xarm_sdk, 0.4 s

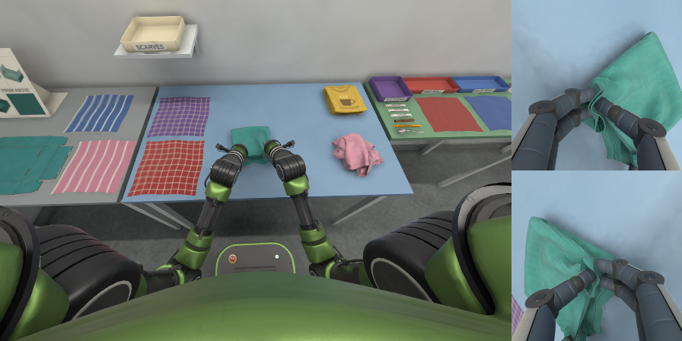R 536 -83 807, 51 4 -86, -75 -46 -47, 0, tips 0 -8 143, 12 7 144, -12 9 145. L 523 56 807, 51 6 -86, 74 -55 40, 0, tips 0 6 143, 12 -9 145, -12 -7 144. Base. Camera 97 -3 1464, 48 -2 -88, -4 -100 0
right.set_servo_cartesian([536.3, -83.1, 806.8, -151.5, -11.9, -64.7])
right.set_gripper_position(0)
right.move_thumb(0.0, -8.4, 142.8)
right.move_index(11.5, 7.2, 144.4)
right.move_middle(-11.5, 8.5, 145.1)
left.set_servo_cartesian([523.4, 55.5, 807.3, 155.2, -19.1, 61.9])
left.set_gripper_position(0)
left.move_thumb(0.0, 6.4, 142.5)
left.move_index(11.5, -8.8, 145.3)
left.move_middle(-11.5, -6.8, 144.2)
base.move(0.0, 0.0, 0.0)

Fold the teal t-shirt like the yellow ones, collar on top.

right.set_servo_cartesian([535.3, -83.3, 805.2, -151.8, -11.8, -64.6])
right.move_thumb(0.0, 0.1, 139.3)
right.move_index(11.5, 2.2, 142.4)
right.move_middle(-11.5, 1.5, 142.1)
left.set_servo_cartesian([522.0, 55.4, 805.3, 155.5, -18.9, 61.7])
left.move_thumb(0.0, -0.6, 139.0)
left.move_index(11.5, -1.3, 142.3)
left.move_middle(-11.5, -1.8, 142.2)
base.move(0.0, 0.1, 0.0)
